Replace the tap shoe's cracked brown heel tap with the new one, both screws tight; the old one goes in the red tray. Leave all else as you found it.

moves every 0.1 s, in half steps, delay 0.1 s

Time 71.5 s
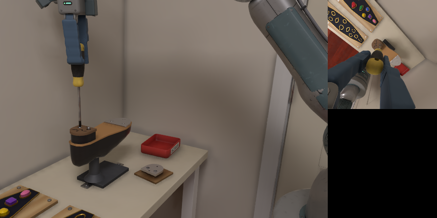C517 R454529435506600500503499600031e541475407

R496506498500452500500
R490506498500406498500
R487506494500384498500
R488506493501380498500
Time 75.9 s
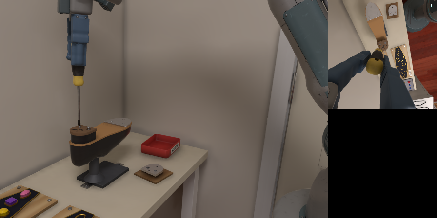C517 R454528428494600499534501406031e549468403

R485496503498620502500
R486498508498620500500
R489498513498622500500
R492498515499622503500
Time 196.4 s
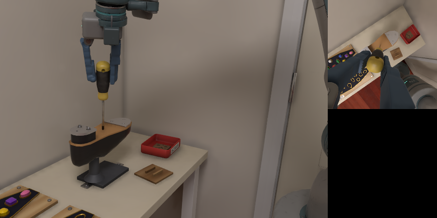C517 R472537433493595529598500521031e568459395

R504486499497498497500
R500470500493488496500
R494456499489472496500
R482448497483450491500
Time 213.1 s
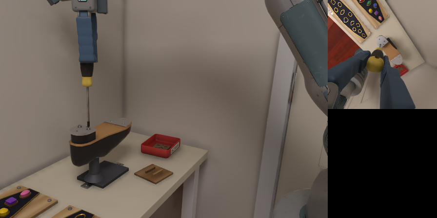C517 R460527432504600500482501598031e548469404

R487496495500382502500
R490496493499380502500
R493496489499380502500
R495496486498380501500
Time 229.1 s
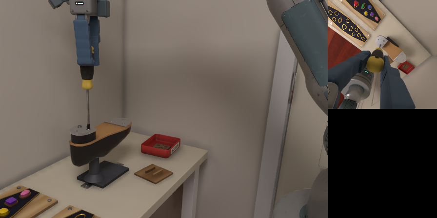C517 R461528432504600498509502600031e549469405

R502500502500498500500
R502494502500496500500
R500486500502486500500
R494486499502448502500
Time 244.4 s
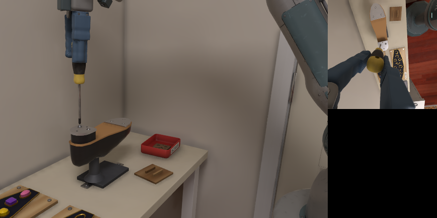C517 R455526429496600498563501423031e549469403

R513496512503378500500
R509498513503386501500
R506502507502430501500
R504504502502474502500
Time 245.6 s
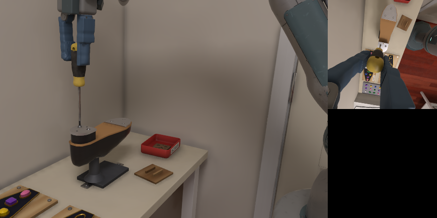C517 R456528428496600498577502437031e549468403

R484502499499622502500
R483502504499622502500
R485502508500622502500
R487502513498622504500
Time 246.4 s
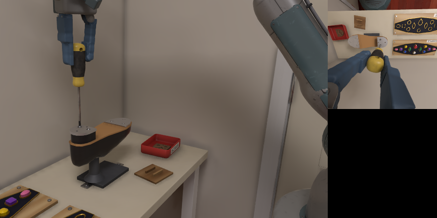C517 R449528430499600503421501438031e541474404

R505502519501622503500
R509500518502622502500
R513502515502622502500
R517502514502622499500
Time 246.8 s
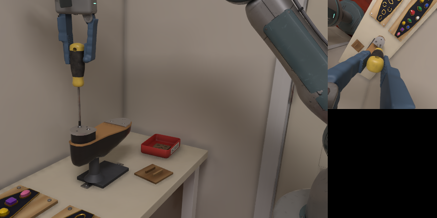C517 R450528434502600503403502523031e539477406

R518502511500622500500
R520500506500622500500
R521500501501622498500
R518500498503614499500
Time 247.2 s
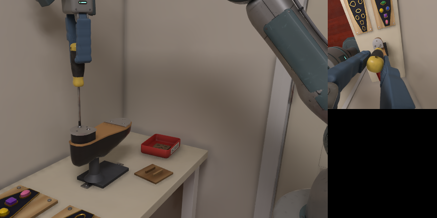C517 R453528436504600499457502590031e540476408

R510500497502572498500
R504500500500526500500
hold
hold
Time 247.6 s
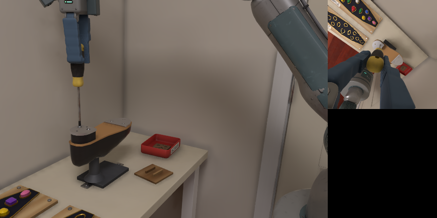C517 R455528436504600498510502599031e542474407

R502492500502496502500
R500486500502486502500
R494486501500448502500
R490492501500408500500
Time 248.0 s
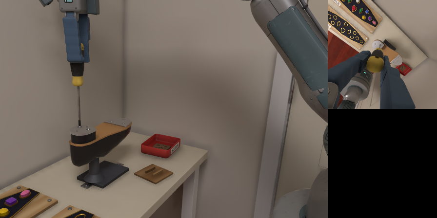C517 R454527436504600499506501600031e542474407

R488496498500388500500
R487496493500382500500
R489496491501380503500
R491498488500380503500
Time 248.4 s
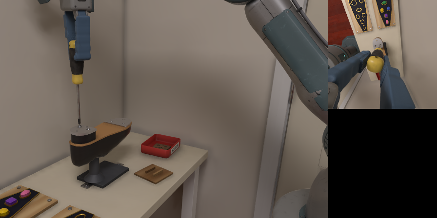C517 R451526435504600502435501576031e539477407

R497496487500380500500
R500496485500380500500
R501496485500380500500
R506496484500380500500
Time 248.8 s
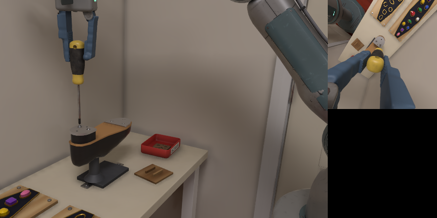C517 R449526433501600504400501498031e540475405

R508496485500380500500
R512496486500380500500
R515498489501380498500
R518498494502380499500
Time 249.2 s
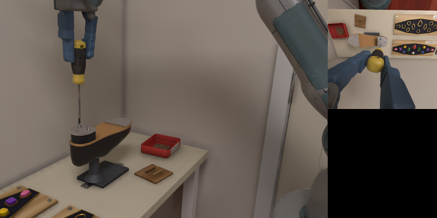C517 R451526429497600503448501414031e545471403

R519498498500380500500
R520496499500380500500
R520496502502380500500
R518496504504380501500
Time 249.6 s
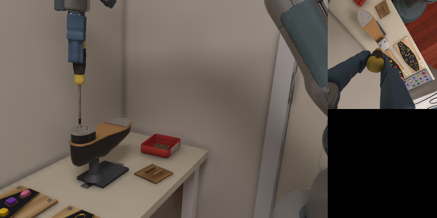C517 R454526428495600499534501406031e549469403

R516496509502380501500
R515496510503380500500
R512498513503380500500
R510498513503386501500
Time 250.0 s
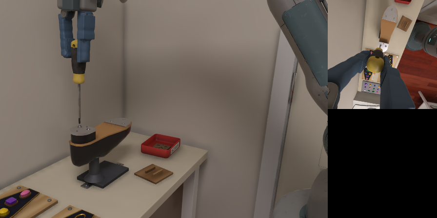C517 R456526430497600496590501457031e549469404

R507500508501428502500
R504504502
R504506498502496500500
R504506496502508500500
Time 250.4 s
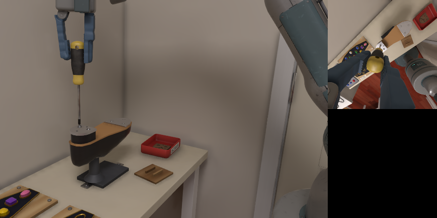C517 R457527431499600495599502510031e549469405

R500504492500548500500
R496502488498594502500
R492500485498616500500
R487500488498620501500
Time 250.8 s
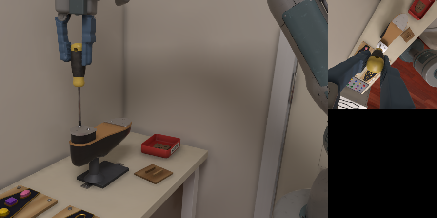C517 R457528430498600497597502476031e550468404

R485500491498620501500
R484500496497622503500
R484500499498622503500
R483500504499620504500
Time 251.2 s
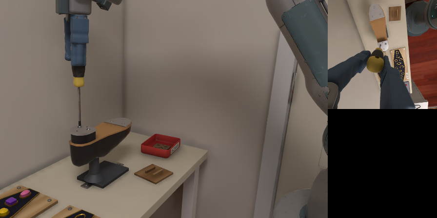C517 R454528428497600500542501409031e548469402

R485500508500620502500
R487500513498620502500
R490500516499620503500
R494500517500622504500
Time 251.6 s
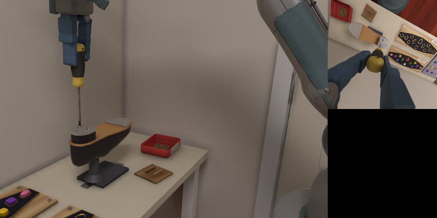C517 R450528429498600503456502410031e543472403

R498500518501622501500
R502500521501620503500
R507500520501620503500
R511500518502622502500
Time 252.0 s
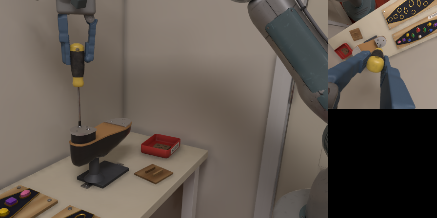C517 R449528432501600503402502479031e540476405

R513500515502622500500
R517500514502620499500
R519500510500620500500
R521500508500620500500
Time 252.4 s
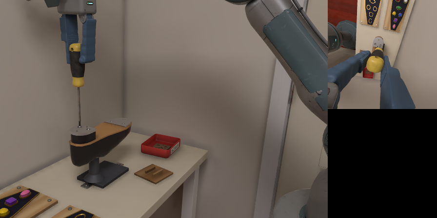C517 R451528435503600501422502563031e539476407

R519500501501620498500
R516500497501612498500
R510500497500572498500
hold
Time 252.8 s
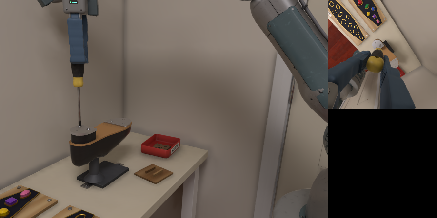C517 R454528436504600498498502600031e542474407

R502500500500504500500
hold
hold
R502492502500496502500
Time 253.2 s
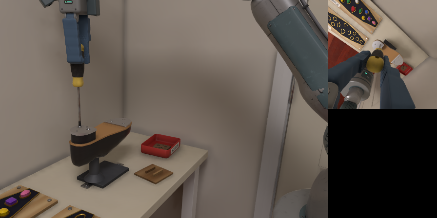C517 R455528436504600498511502599031e542474407

R500486500500484502500
R496484501500448502500
R490490500502408502500
R488496498502388500500
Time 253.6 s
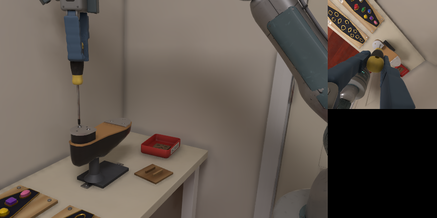C517 R454526436503600499493502600031e542475407

R487498495500382500500
R490498493499380502500
R493496489499380502500
R496496485500380500500
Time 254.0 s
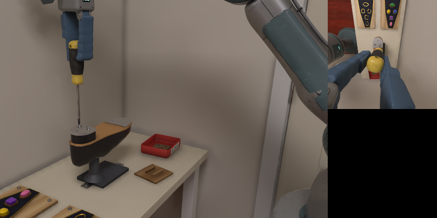C517 R451526435503600502420501560031e539476406

R498496486500380500500
R501496485500380500500
R506496484500380500500
R508496483500380500500
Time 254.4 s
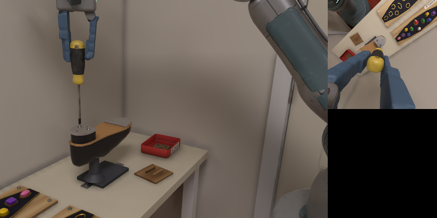C517 R449526432500600504403501475031e541475404

R511496486500380500500
R513498490500380500500
R518498494500380500500
R518496496502380499500
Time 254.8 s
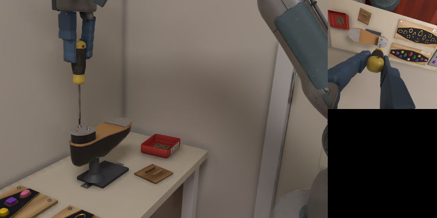C517 R451526428496600502469501405031e546471403

R520496498502380500500
R518496502502380500500
R519498506502380500500
R516498507502380501500
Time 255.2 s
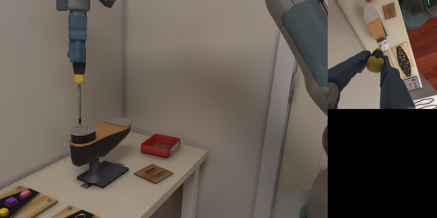C517 R454526428496600499545501411031e549469403

R515496511502380501500
R512496513503380500500
R510498513503388501500
R506500506502428501500
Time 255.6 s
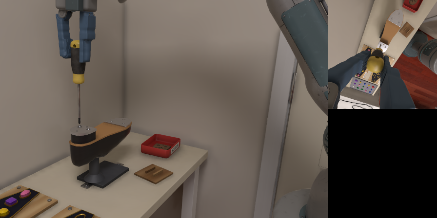C517 R457526430498600496598501479031e549469404

R506504501
R504506498500496500500
R502506498500508500500
R500504492500548500500
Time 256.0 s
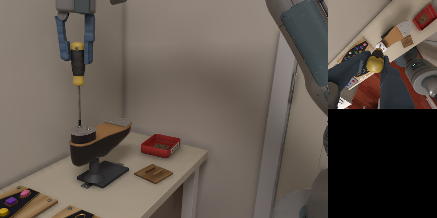C517 R457527431499600496599501510031e549469405

R496500486500594502500
R492500485498616502500
R488500490498620501500
R486500493497620502500
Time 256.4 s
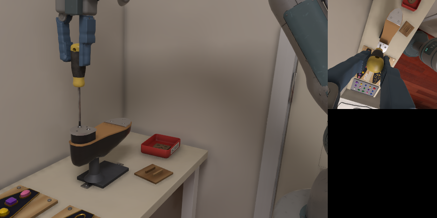C517 R456528429497600498589502455031e550468403

R484500496497620503500
R483500501498620503500
R483500505499620502500
R484500510500620502500
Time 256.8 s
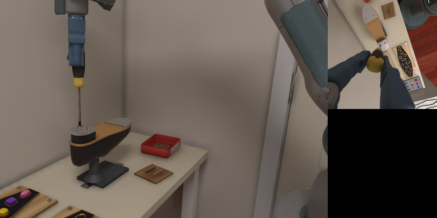C517 R453528428497600501521501402031e547470402

R489500513500622504500
R492500515499622504500
R494500517499620503500
R496500520500620503500
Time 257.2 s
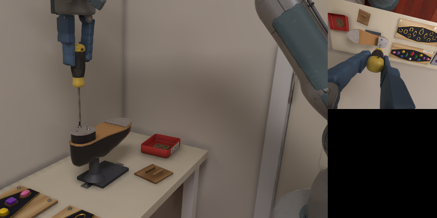C517 R450528430499600503428501431031e541474404

R501500520501620503500
R507500520501620503500
R511500518502620502500
R513500515502620500500
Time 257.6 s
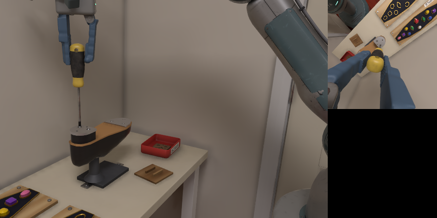C517 R449528433502600503400502501031e539476406

R517500514500622500500
R519500510500622500500
R521500505500620500500
R519500500501620498500
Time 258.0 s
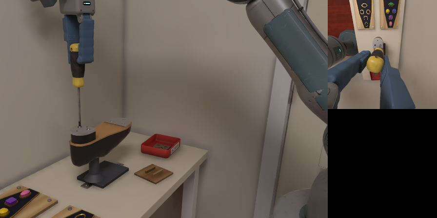C517 R452528436503600500439502579031e540476407

R518500498501612498500
R510500497500572500500
R506500500500526500500
hold
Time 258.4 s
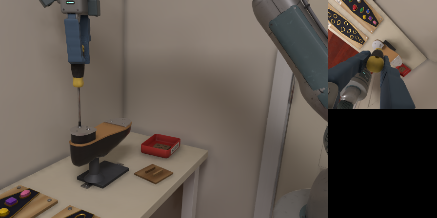C517 R455528436503600498509502600031e543474407

hold
R502490502500496500500
R500484500500486500500
R496484501500448502500
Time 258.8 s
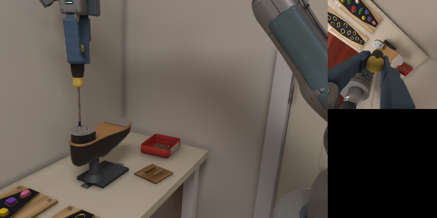C517 R455527436504600498508502600031e542474407

R490492499500408502500
R488496498500388500500
R487498495500382500500
R489496491501380503500
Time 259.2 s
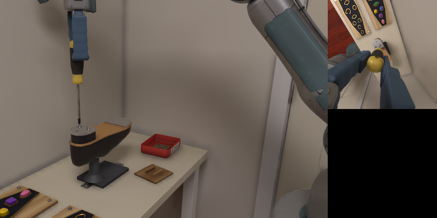C517 R452526436504600500454502589031e540476407

R493496490500380503500
R497496487498382501500
R498496486500380500500
R500496484500380500500
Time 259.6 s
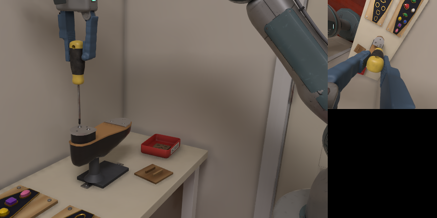C517 R450526433502600503402501520031e540476405

R506498484500380500500
R509498486500380500500
R512496488500380500500
R514496489500380500500
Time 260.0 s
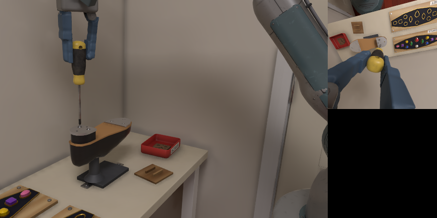C517 R450526430498600503431501428031e544472403

R517496492500380500500
R518496496503380501500
R518498498502380500500
R520496502502380500500
